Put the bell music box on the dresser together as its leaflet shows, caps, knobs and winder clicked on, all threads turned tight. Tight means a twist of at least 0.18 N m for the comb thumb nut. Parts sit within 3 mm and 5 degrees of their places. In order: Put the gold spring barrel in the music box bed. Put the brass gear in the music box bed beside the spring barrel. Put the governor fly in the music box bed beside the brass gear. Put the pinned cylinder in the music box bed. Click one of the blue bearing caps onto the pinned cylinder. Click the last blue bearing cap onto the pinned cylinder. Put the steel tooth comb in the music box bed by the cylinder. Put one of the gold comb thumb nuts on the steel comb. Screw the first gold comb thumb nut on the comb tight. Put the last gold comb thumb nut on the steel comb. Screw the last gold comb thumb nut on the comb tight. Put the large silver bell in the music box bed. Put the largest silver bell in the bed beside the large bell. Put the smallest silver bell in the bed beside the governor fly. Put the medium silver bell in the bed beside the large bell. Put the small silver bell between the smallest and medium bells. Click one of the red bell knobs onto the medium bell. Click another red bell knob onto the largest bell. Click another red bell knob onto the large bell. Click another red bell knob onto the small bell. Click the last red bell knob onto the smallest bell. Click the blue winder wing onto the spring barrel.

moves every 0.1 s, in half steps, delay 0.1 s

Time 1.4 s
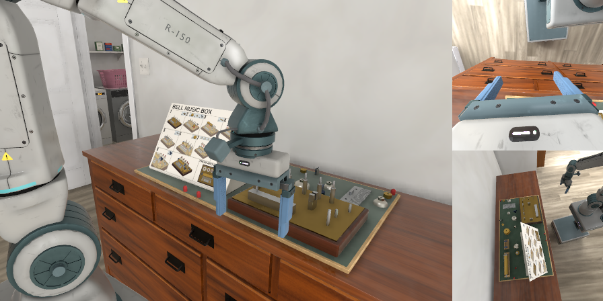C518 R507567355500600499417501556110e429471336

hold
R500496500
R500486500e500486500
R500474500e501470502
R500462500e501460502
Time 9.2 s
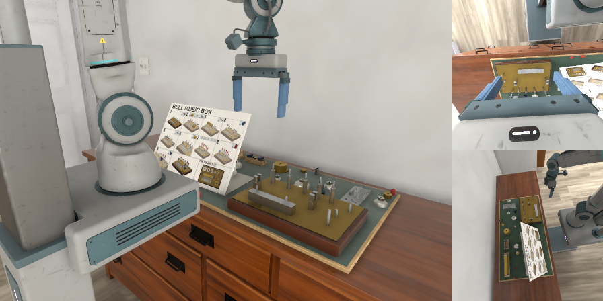C518 R516530412500600499424501565110e436434404

hold
hold
hold
hold
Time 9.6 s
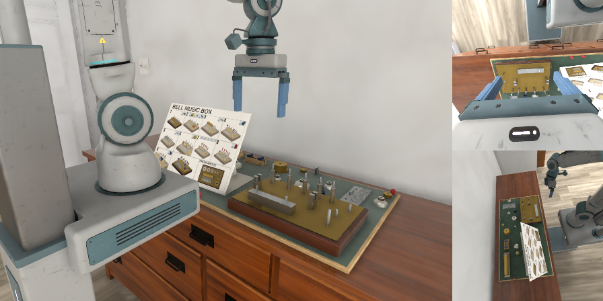C518 R516530412500600499424501565110e436434403

hold
hold
R500498500500500500466 B500500500
R500484503
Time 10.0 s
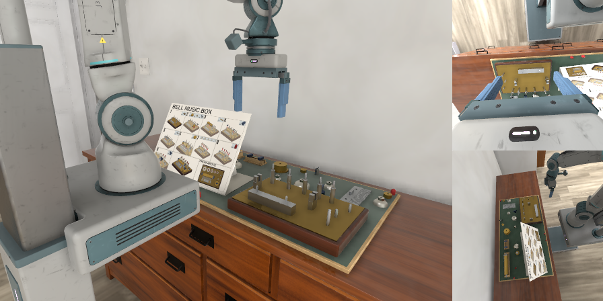C518 R516530412500600499424501565110e436434403

R502468509
R509466524500502500500
R514476542499502501500
R519504556499504501500
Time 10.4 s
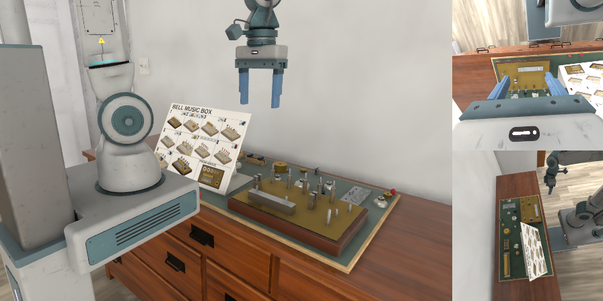C518 R517524414500600499425501566076e435434403

R521532565499504501500
R525550575499506501500
R527556583497506503500
R528560588497506503500
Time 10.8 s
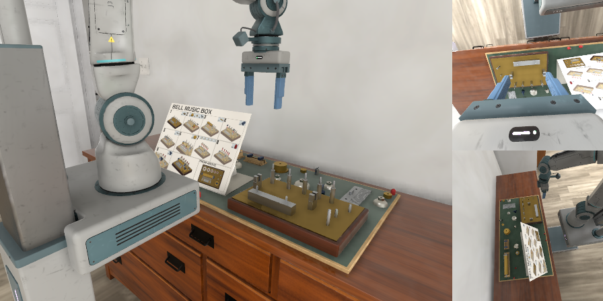C518 R521529428499600498427501568076e444434409

R528560588499506501500
R530558586500506503500
R530558586500506503500
R530560586499506501500
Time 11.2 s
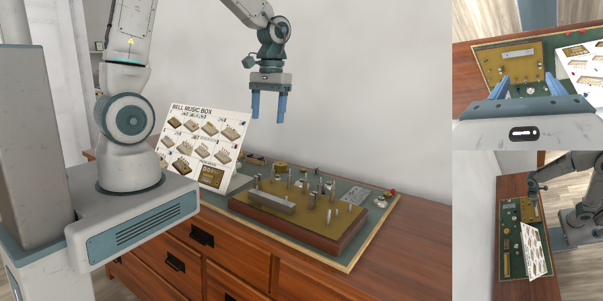C518 R528542447496600496430500571076e460438421

R528558588
R525558588499504501500
R528558588499506501500
R530560586499506501500
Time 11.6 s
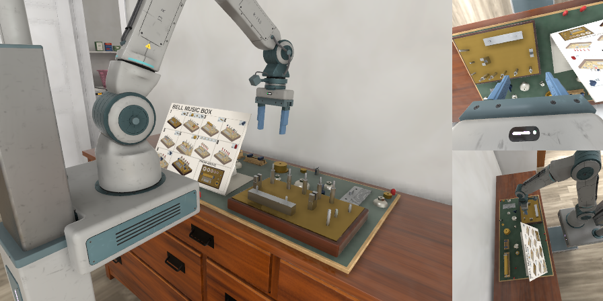C518 R534555466495600494433501574076e474445435

R528558588500506503500
R528558588500506503500
R528558588500506500500
R528558588500506500500
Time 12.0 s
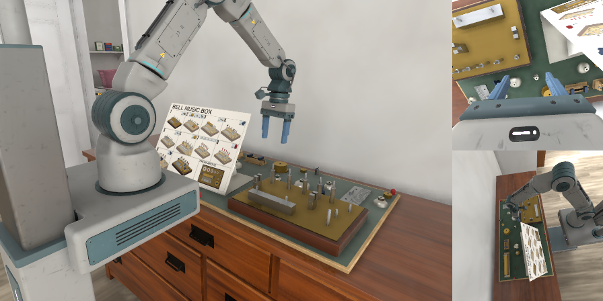C518 R540568485492599493436500577076e486457450

R528558588499506501500
R530560586499506501500
R528560588500506503500
R527558586500504503500
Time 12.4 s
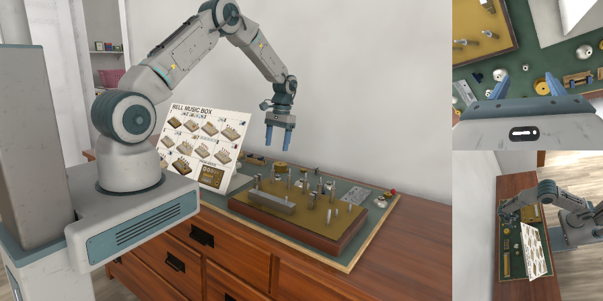C518 R547581504491599492440501580076e494474463

R527556583499504501500
R522552569500504500500
R516546550500504500500
R510532523
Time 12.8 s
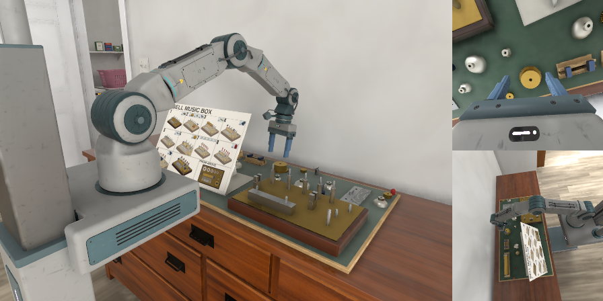C518 R552594522489599492443500582076e500496474

R504522507
R503510500
hold
hold
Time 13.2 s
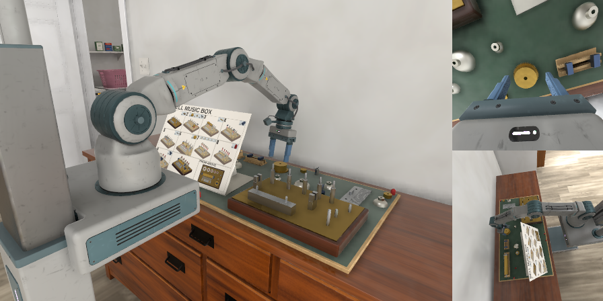C518 R553599525488599492444500583076e501503476

hold
hold
R504510499
R510522499
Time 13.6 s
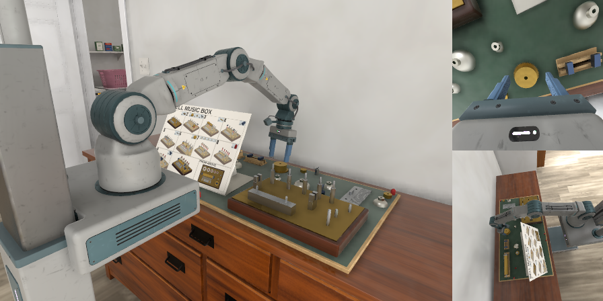C518 R553599525489599492444500583076e501503476

R511536498
R508542500
R503534500
R500524500
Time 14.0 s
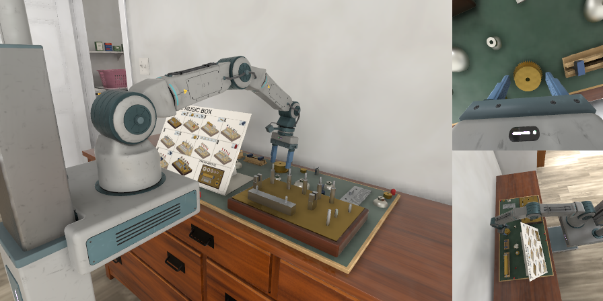C518 R555607525488599492444500583076e503510476

R500512500
hold
hold
hold
R500500500500500500460
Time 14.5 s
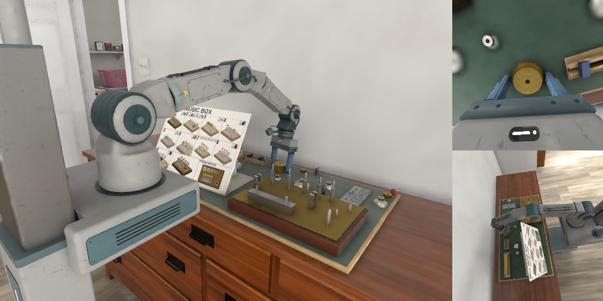C518 R555609525489599492444500583076e503512477

R500500500500500500460
R500500500500500500460
R500498500500500500490
R500490497500500500490
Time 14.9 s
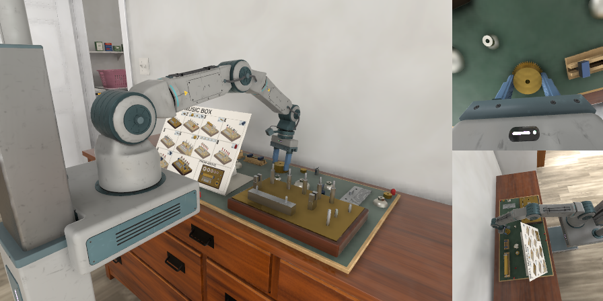C518 R555609525489599492444500583055e503512477

R500474497500500500490
R502460485500502500500
R502456463500508500500
R503454438500512500500
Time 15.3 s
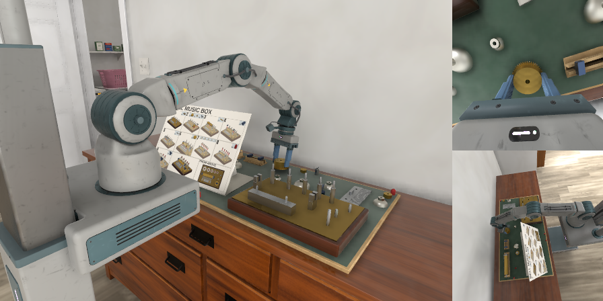C518 R556604523489599492445500583055e503508476

R506454417500516500500
R508454404500518500500
R508456401500518500500
R506456403500520500500
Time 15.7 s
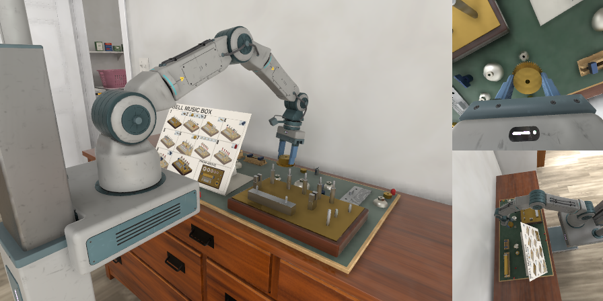C518 R557594504488599494455500589055e503490467

R506454403499520501500
R506454403499518501500
R506456403500518500500
R506458403500518500500
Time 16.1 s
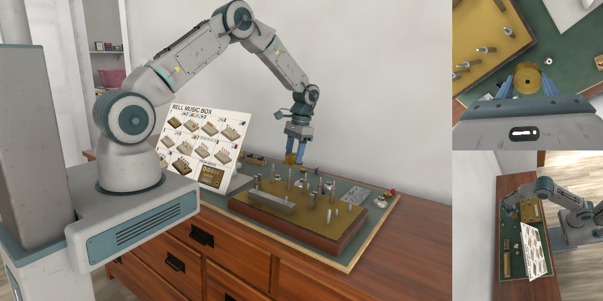C518 R558585483487599496468500595055e502476456

R506464405500518500500
R508476404499518501500
R506488400499520501500
R507496394500520500500
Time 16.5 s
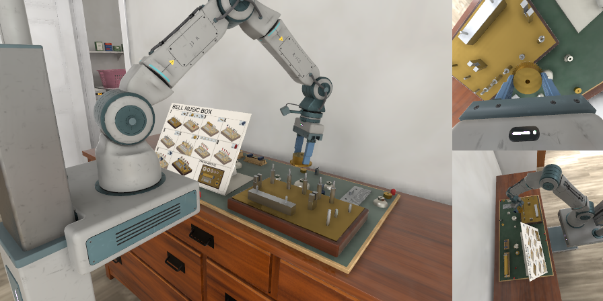C518 R559578462486599497482500598055e500466445

R508500393500520500500
R508500393500520500500
R507500394500520500500
R507500394500520500500
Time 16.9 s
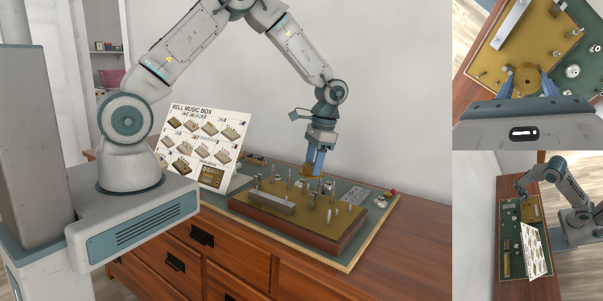C518 R561579439486599500497500600055e502463435

R507502394500522500500
R506506397499520501500
R506508405500518500500
R505516425500514500500
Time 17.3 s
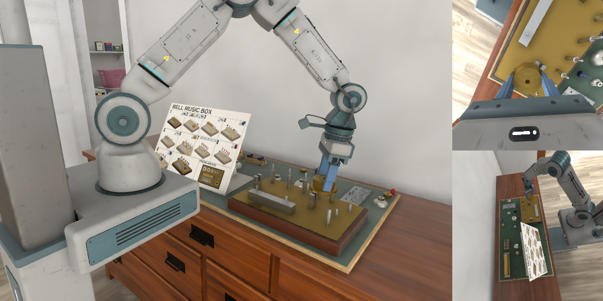C518 R562580417486599502513500599055e504462425

R504530451500510500500
R503536476
R500528492
R499514499
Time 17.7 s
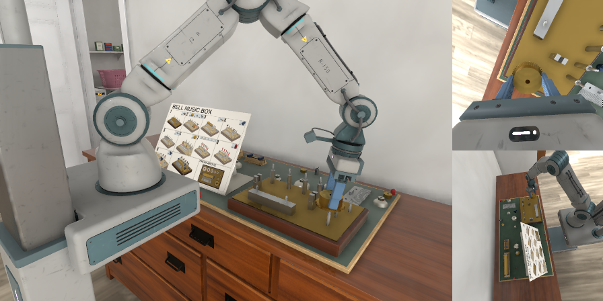C518 R563586407486599503519500598055e509465419

R500504500
hold
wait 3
R499498499
R497500494
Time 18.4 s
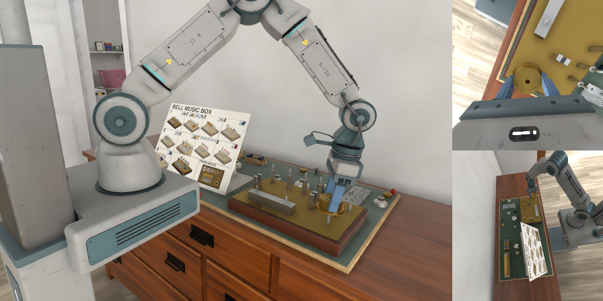C518 R563587407486599503518500598055e510467419

R499502493
R499506496
R500510500
R499510501
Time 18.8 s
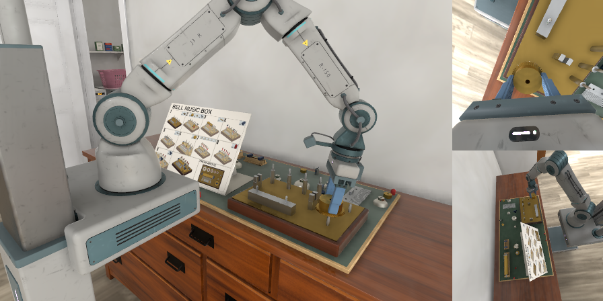C518 R562588406486599503518500598055e510467419

R500510500
R499510499
R500510500
R500510500
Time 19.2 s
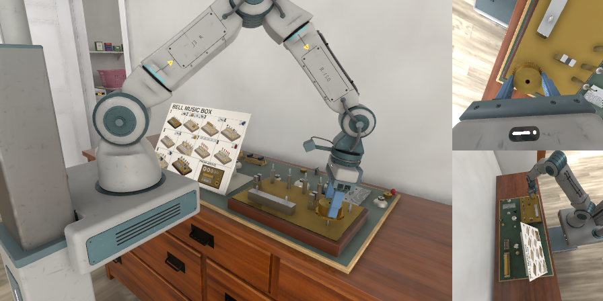C518 R562591406486599503518500598055e511468419

R500510500
R500510500
R500508500
R500508500
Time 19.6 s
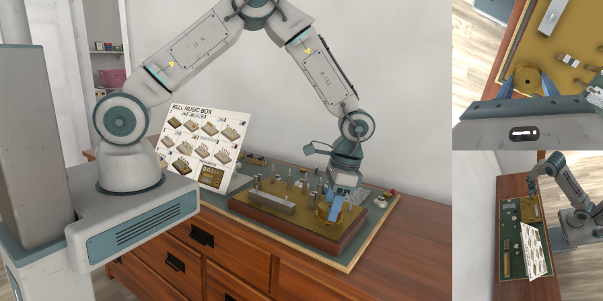C518 R562593406486599503518500598055e512470419

R500510500
R500512500
R500510500
R500508500
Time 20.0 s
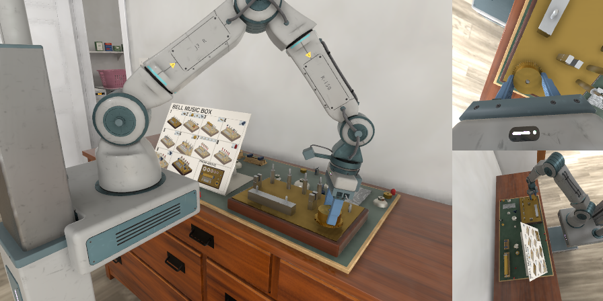C518 R562596406486599503518500598055e514471419

R500508500
R500510500
R500510500
R499508499
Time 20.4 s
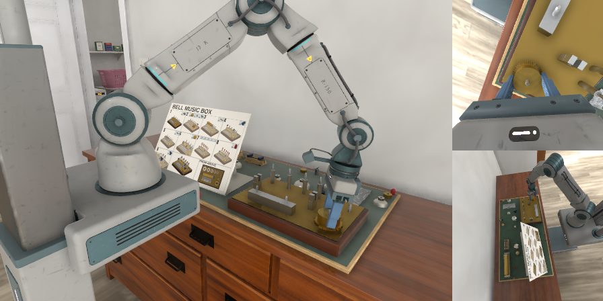C518 R562598406486599503518500598055e515473419

hold
R500498500
hold
hold
hold
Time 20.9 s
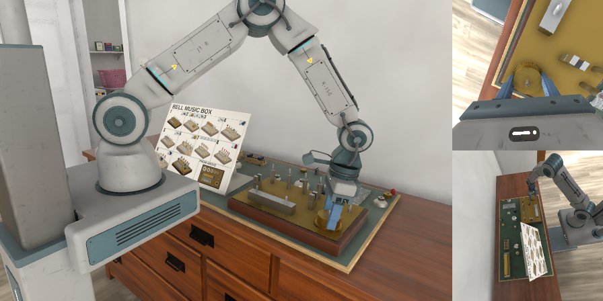C518 R562599406486599503518500598055e515473419

hold
hold
R500500500500500500512
hold
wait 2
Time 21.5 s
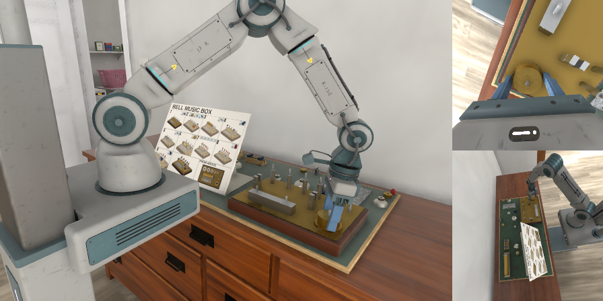C518 R562599406486599503518500598067e515473418

R499494499
R497478500
R499460501
R500448506
R503444516
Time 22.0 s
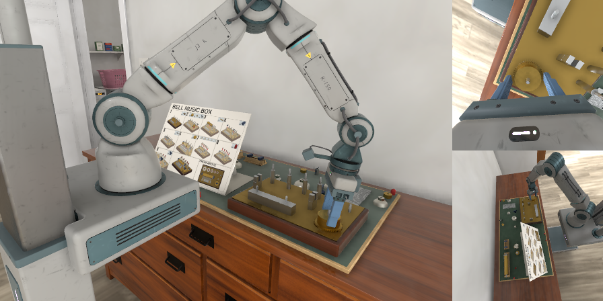C518 R562595406486599503518500598067e513470419

R505452544501502501500
R508462571500504503500
R510466591500504503500
R508470601500504503500
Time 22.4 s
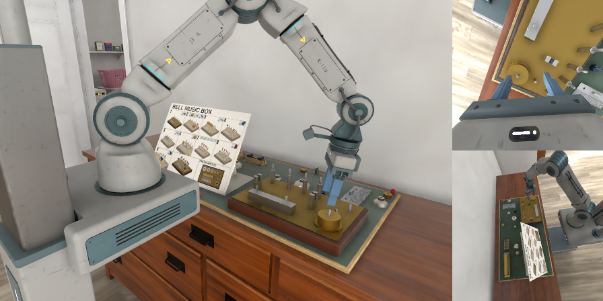C518 R563584415486599503520500598067e508466423

R503482605501504501500
R499494609501504501500
R495500610501504504500
R490500611501504504500
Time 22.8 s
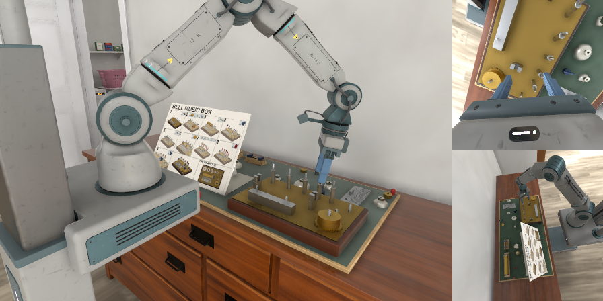C518 R564580437484599504523500597067e505466433

R487500611501506501500
R480500609501506501500
R476506608501504501500
R472510606503504503500
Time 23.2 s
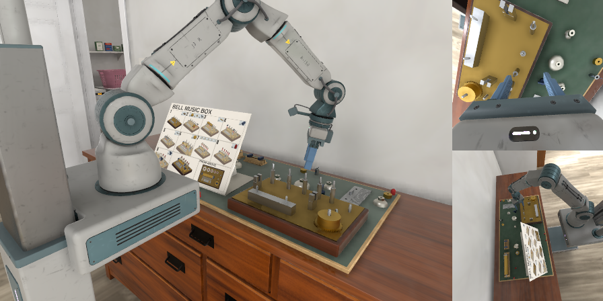C518 R562580462482598505527500596067e503469444

R465512604501506504500
R458516603500506503500
R454516601501506501500
R450516597503504503500
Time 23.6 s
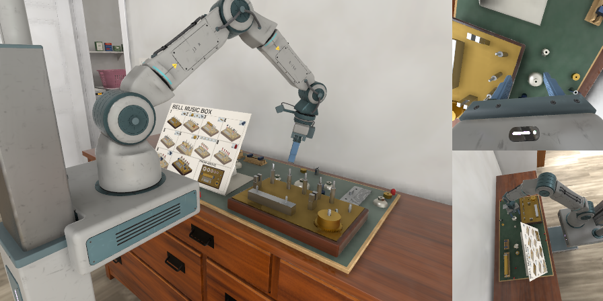C518 R554583484480598506530500595067e500473454

R444514594503504503500
R440516592501506501500
R435516589500506503500
R431516584500504503500
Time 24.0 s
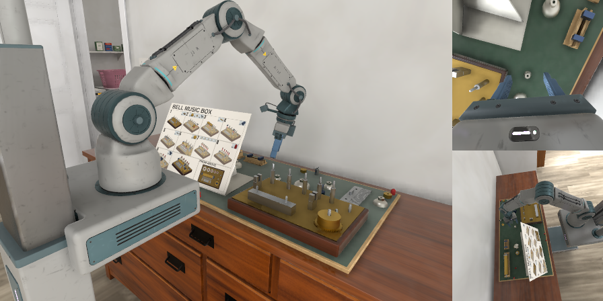C518 R543586505479597508534500594067e495476464

R425514581503504503500
R421516577503506503500
R419516574501506501500
R416516571501504501500
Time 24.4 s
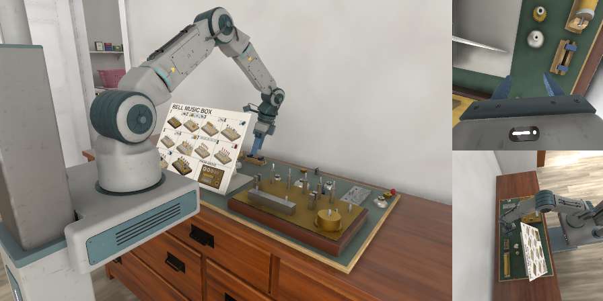C518 R527590523477597509538500593067e488478472

R413516568501504501500
R412514564501504504500
R414514559501504504500
R420518551501504501500
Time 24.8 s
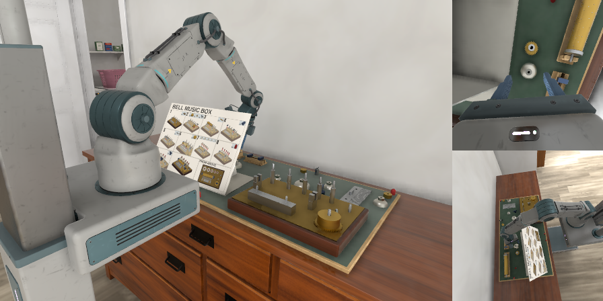C518 R508593538476596511541500591067e479480479

R436528537
R459532523501502501500
R482528510
R496520501
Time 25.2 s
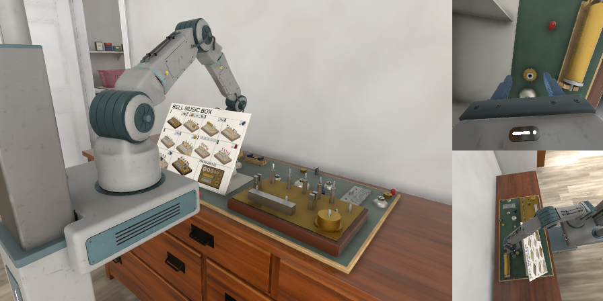C518 R494599547475596512543500590067e473483485

hold
R500502500
hold
hold
R507514502
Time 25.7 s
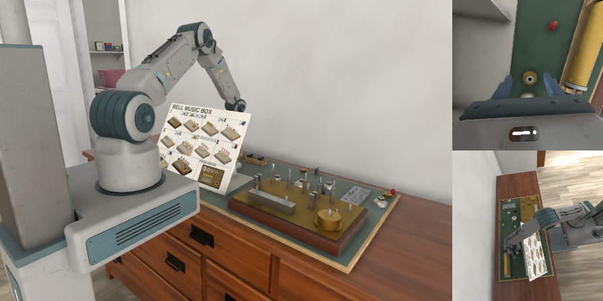C518 R494601547475596512543500590067e473485485

R513530502
R511536501
R506530500
R500518500
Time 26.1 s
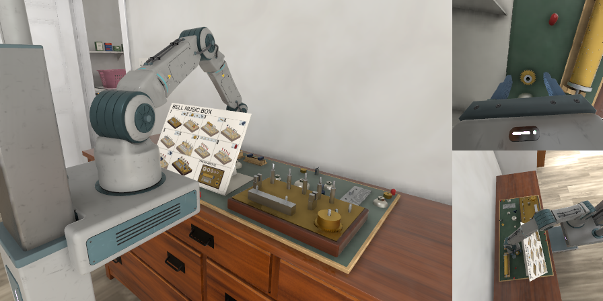C518 R495606548475596512543500590067e475489487

hold
hold
R501498499
hold
hold
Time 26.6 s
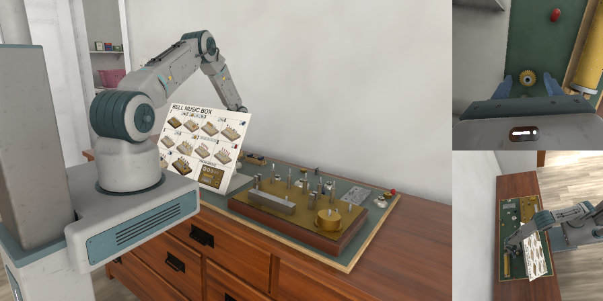C518 R495609548475596512543500590067e476490487

R500500500500500500460
R500500500500500500460
R500500500500500500460
R500500500500500500473
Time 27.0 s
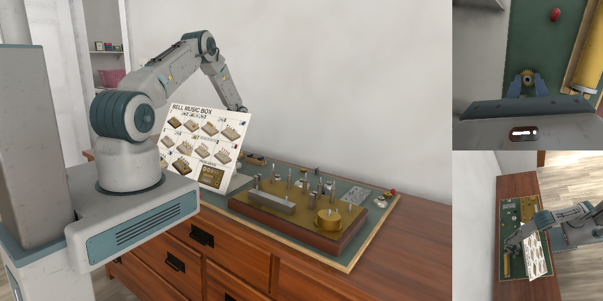C518 R495609548475596512543500590016e476490487

hold
hold
R500490500
R500474500
R507462496500502500500
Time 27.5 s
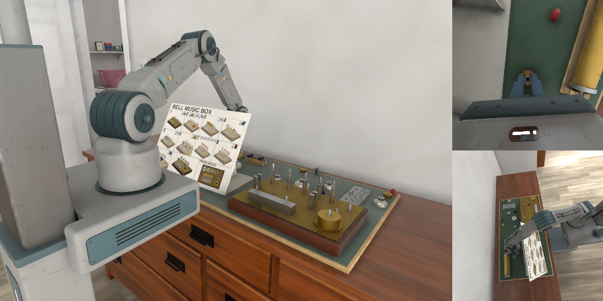C518 R496608548475596512543500590016e475490487

R519458491500506500500
R539464481500512500500
R565472468500518500500
R584480456500522500500
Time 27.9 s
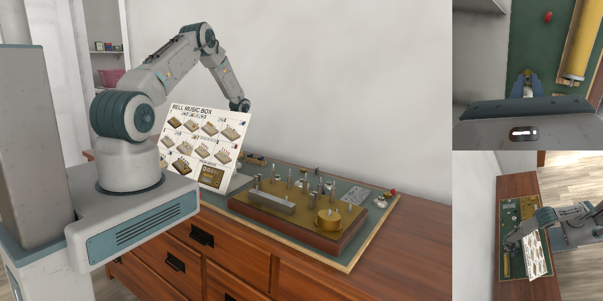C518 R500600546476596513547500588016e476484484

R593482451500526500500
R592482446500528500500
R589482441500528500500
R587482438500528500500
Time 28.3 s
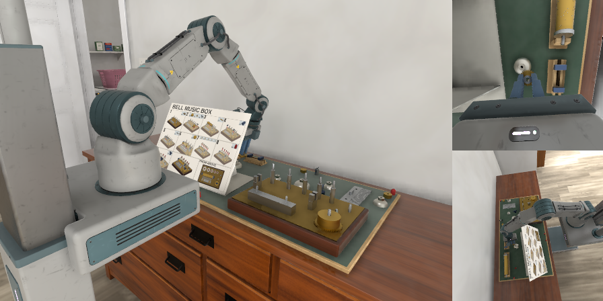C518 R519596535479596518563500578016e484482478

R585480436500530500500
R581482432499530499500
R577482427500530500500e524488470
R574482424500530500500
